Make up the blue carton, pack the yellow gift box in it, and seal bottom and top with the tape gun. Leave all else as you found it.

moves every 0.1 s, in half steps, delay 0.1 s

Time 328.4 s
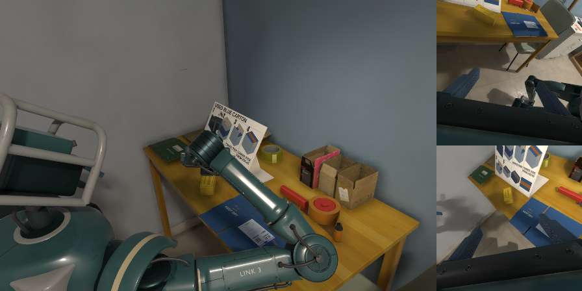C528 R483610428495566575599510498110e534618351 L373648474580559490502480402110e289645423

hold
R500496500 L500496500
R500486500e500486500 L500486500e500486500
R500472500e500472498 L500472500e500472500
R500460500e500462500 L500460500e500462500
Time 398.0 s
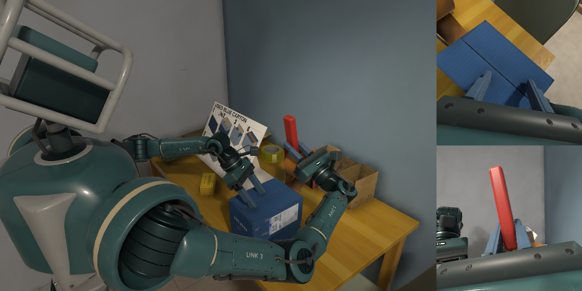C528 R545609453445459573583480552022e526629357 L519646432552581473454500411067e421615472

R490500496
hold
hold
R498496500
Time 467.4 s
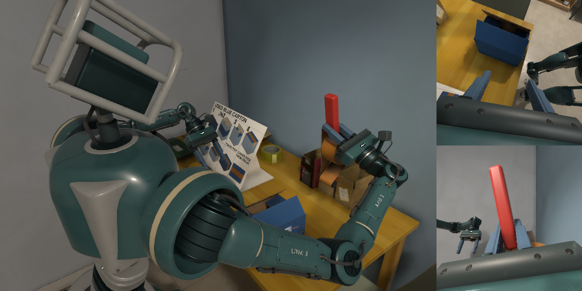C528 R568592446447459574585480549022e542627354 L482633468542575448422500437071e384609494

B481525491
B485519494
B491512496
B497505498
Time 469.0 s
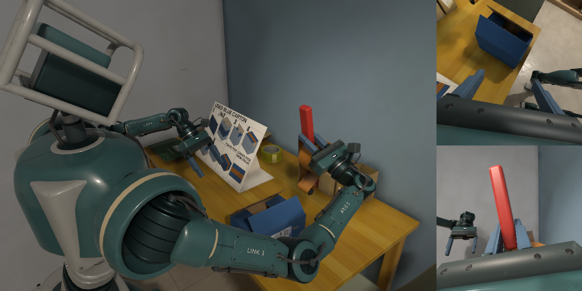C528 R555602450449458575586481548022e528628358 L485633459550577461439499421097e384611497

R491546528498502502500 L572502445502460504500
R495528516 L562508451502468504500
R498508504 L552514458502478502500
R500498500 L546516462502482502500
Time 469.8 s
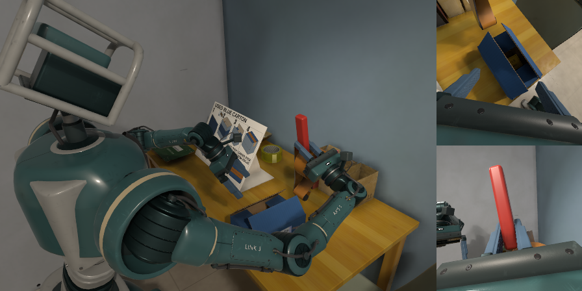C528 R554610454450459576586483548022e526629362 L511639439557581486477499403109e420616487

L543518466502482502500
L543518466502484502500
L539518468502486502500
L523510481500490502500
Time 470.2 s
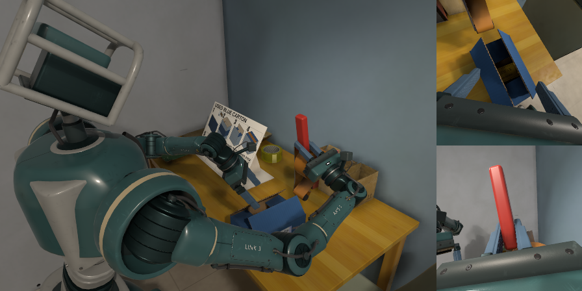C528 R554610454450459576586483548022e526629362 L520643433557582493488500401109e429618481

L506502494500496500500
hold
hold
hold
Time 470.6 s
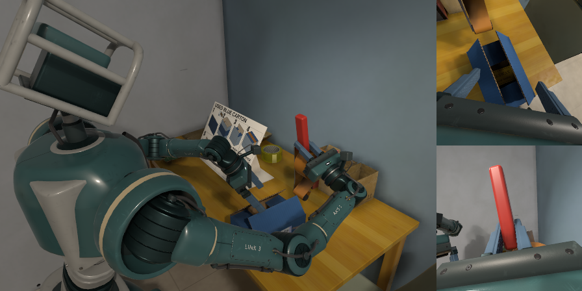C528 R554610454450459576586483548022e526629362 L521644431557582495492500400109e432618478

hold
hold
R500498500
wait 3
R496512500 L498514502
R492526500 L498530504
R492532500 L496536504
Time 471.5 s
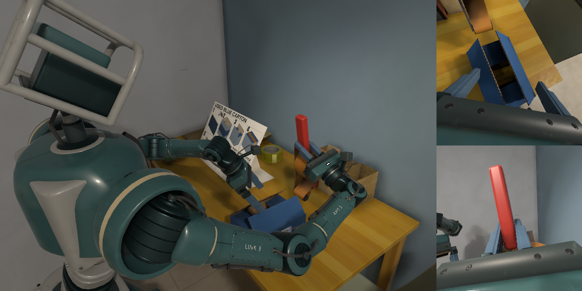C528 R554611454450459576586483547022e526629363 L521645431557582495492500400109e432619478

R492532498 L496532502500504500483
R492532498 L496524502500512500500
R492532500 L498516502500522500476
R492530500 L500514502500526498500
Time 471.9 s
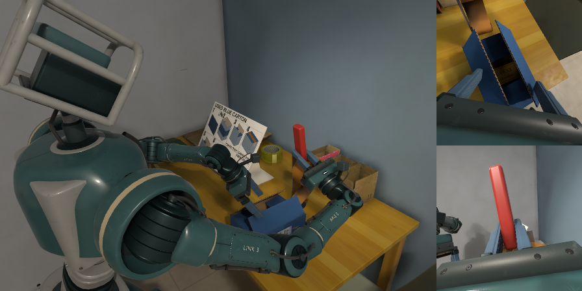C528 R552619454450458576586483547022e524631363 L521652432557582493487500401097e429621478

R492528500 L500514502500526498485
R494518500 L500518500500528500500
L500524500500528500495
L498528500500526500500
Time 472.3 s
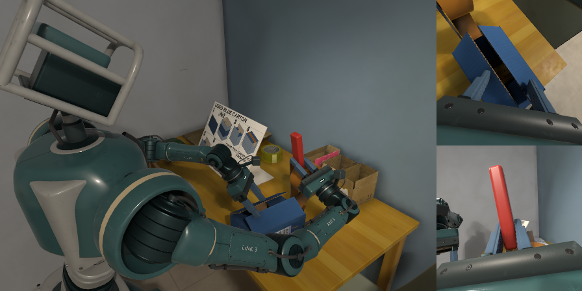C528 R551625454450458576586483548022e523632365 L521655432554582479464500407069e426621481

L498532500500524500500
L498532502502520502500
L498532502502514502500
L498524502
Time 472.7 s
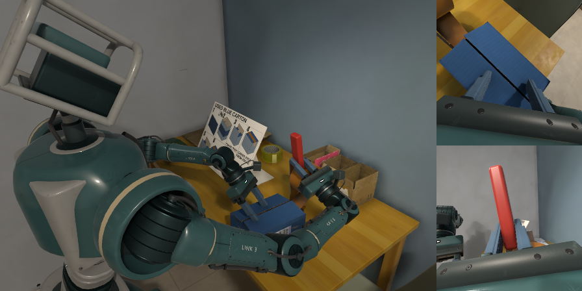C528 R550625454450459576586483548022e523632365 L521660432551581471450500413068e426621481

L498518502500502502503
L498514502500500502503
L498514502502500502503
L498514502502500504496
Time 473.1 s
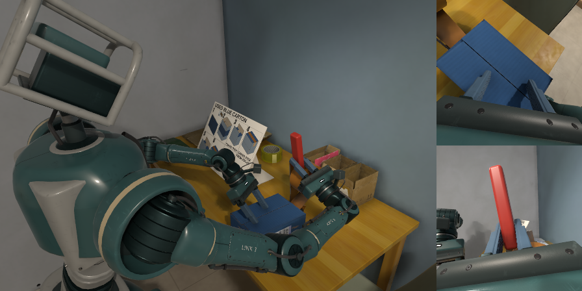C528 R550625454450459576586483548022e523632365 L521662432550581469448500415070e425622480

R500498502
L498514502
hold
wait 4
R502500502
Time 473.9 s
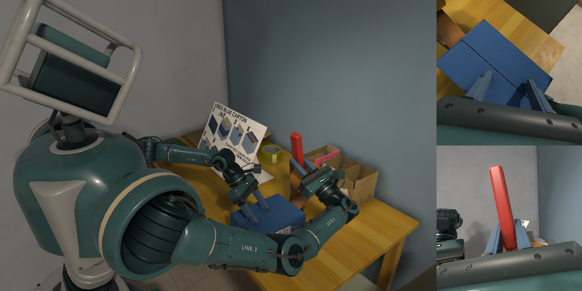C528 R550625454450459576586483548022e523632365 L521662432550581469447500415067e426622480

hold
hold
hold
R494500494
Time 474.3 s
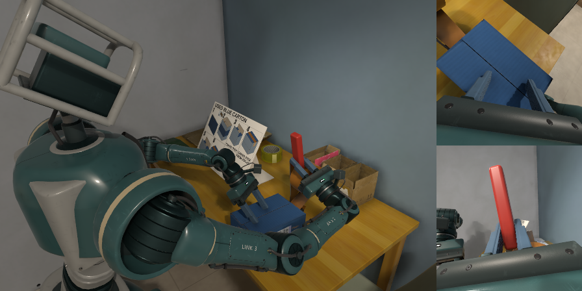C528 R551625454450459576586483548022e523631365 L521662432550581469447500415067e426622480

R487500487502504500500
R485500485
R485498489
R486498493
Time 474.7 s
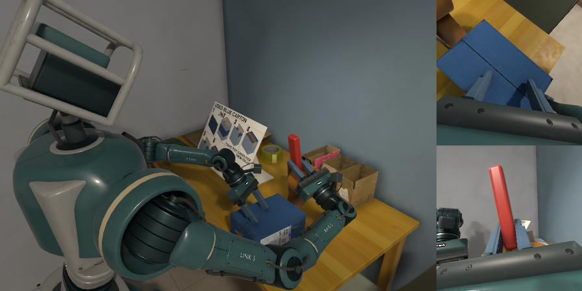C528 R548625452451458577587482546022e521636360 L521662432550581470447500415067e426622480

R486500495
hold
R496502498
hold
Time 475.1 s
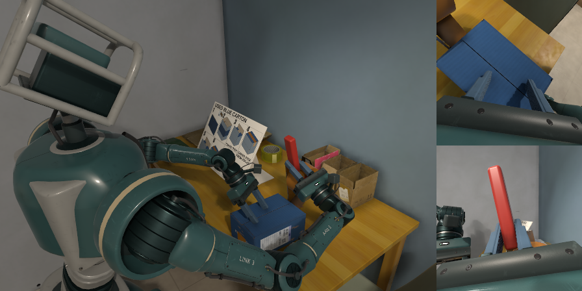C528 R546625451450458576587479545022e520638358 L521662432550581469447500415067e426622480

hold
R498496502
R496492500
R496484500
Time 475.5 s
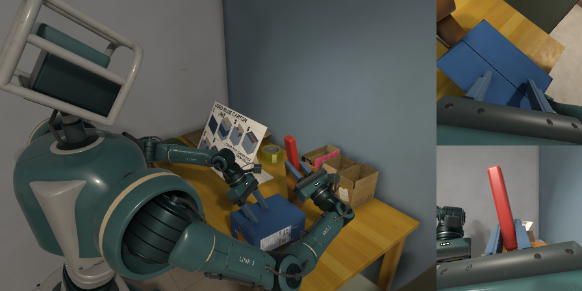C528 R546624451450458576587479545022e520638357 L521662432550581469447500415067e426622480

R496480500
R496476500
R498474500
R498468500
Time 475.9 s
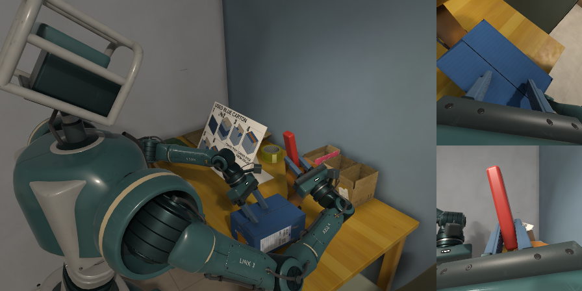C528 R545620450450458576587479545023e520638356 L521662432550581469447500415067e426622480

R498464500
R498460500
R498462500
R492470496
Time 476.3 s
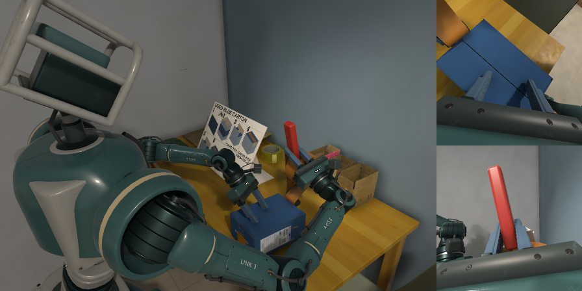C528 R545611450451458576587481546022e521637354 L521662432550581470447500415067e426622480

R488480493
R490498494
R496514498
R498522500
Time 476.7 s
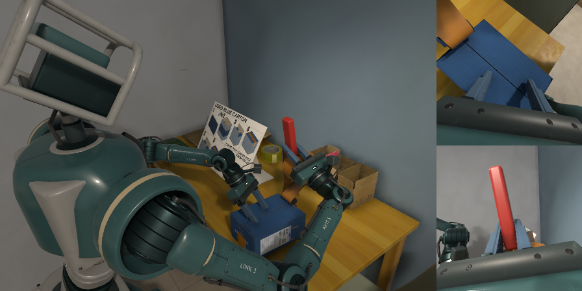C528 R543609449451458577587483546022e521638351 L521662432550581469447500415067e426622480

R500522502
R500514502
hold
hold
hold
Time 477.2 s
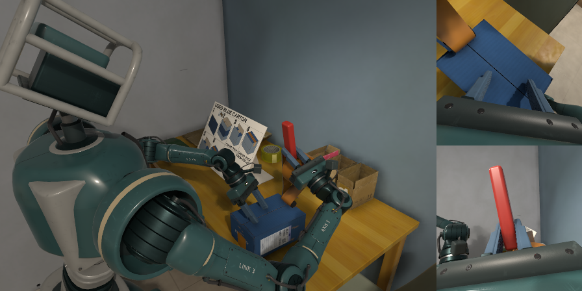C528 R543612449451458576587482546022e520639351 L521662432550581470447500415067e426622480

R498510500
R490510494
R482510491498500500500 L498510502
R475510489 L498492502
R473510487 L500474504500500502500
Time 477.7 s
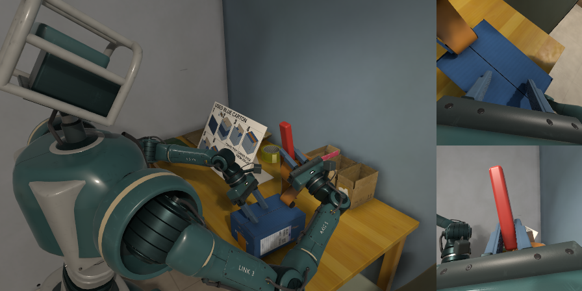C528 R540612448451458576587481546022e519640349 L521662432550581470447500415067e426622480

R475510485 L509470514498510498500
R475510485 L513482525496524494505
R475510487 L516494535492530492500
R471512487 L518498539492534492500
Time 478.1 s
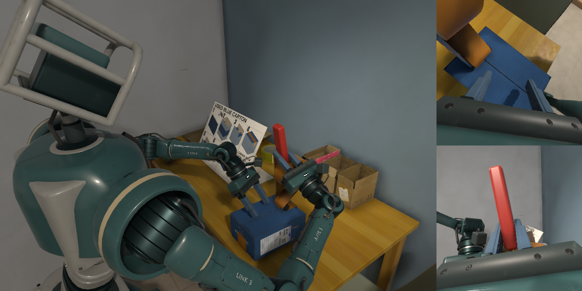C528 R534612445451458576587481546022e516644343 L522657436547580462438500422071e426619482

R459512478502500494500 L518502539492536490500
R441514469505498488500 L520502543492534490500
R432512465505496488500 L520502545494534492500
R432506465505496488500 L516504541494532492500
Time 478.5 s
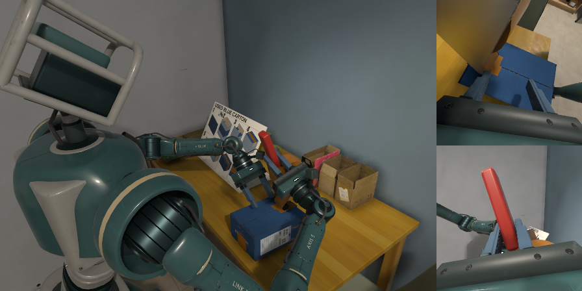C528 R526613440449459575586473544026e512647338 L525657443540574446421498439069e429619480

R428502463505496488500 L511514528496520494500
R426506463505496488500 L507526516500506496500
R432516465505498486500e474508455 L502534502
R436518467505498486500e474506457 L502536500
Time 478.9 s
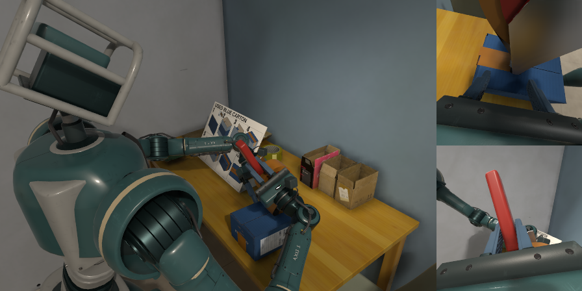C528 R511613433443461573581460542024e506650329 L528659449533570437412500453071e435618476

R436518467507498486500e470508459 L500528500
R438518467507498486500
R441518469507500486500
R441518469507500486500
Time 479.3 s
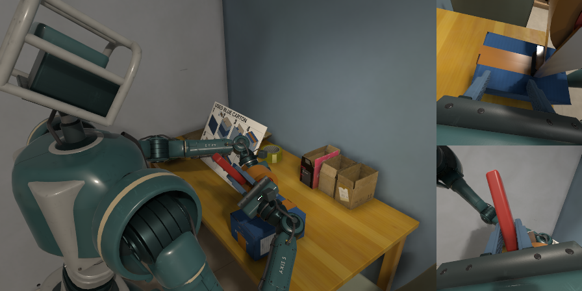C528 R497616425438464570575447539023e500651321 L528661449534569436412500453071e435619475

R439520469507498486500
R441520471507498486500
R443520470507500486500
R447520472507500486500
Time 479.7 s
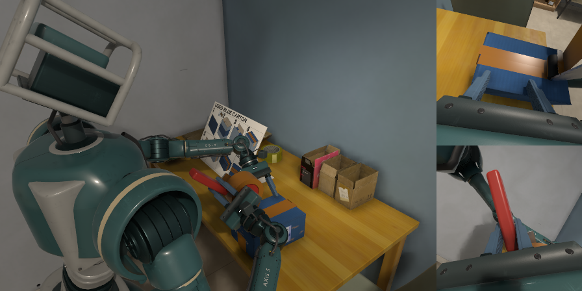C528 R483620418433468567567434535023e493652313 L528661449534569436412500453071e435619475

R467512483
hold
hold
hold
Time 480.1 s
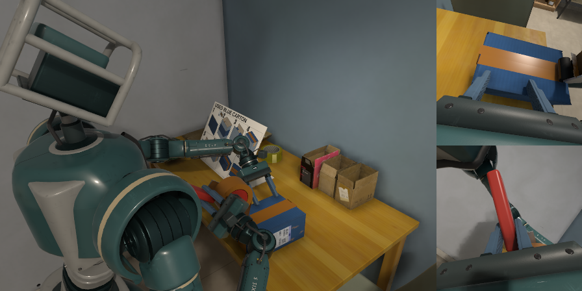C528 R475622414431471566562428532023e489652308 L528661449534569436412500453071e435619475

R490504494500500500500
R475504487
R471498485500500500500
R473492487
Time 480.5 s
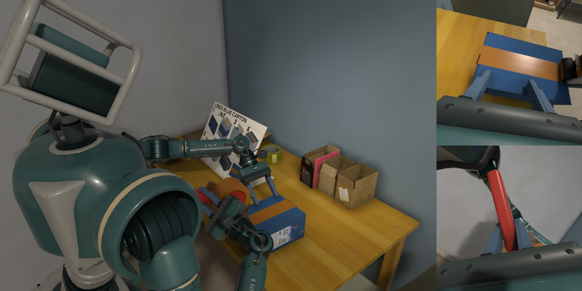C528 R473623412431471566561427532023e487651307 L528661449534569436412500453071e435619475

R477492489
R482494491
R488508493
R494522496504500496500
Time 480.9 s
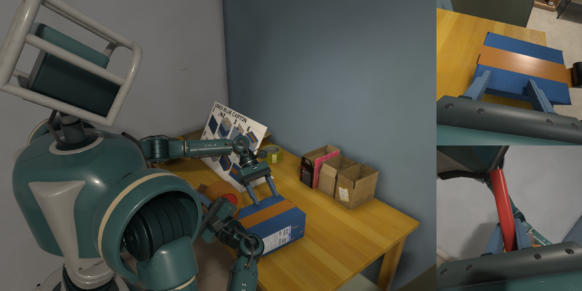C528 R467621409431471566561428532022e484650303 L528661449534569436412500453071e435619475

R502528502506500492500
R508526506506500490500
R512520507504500490500
R510514508504500492500
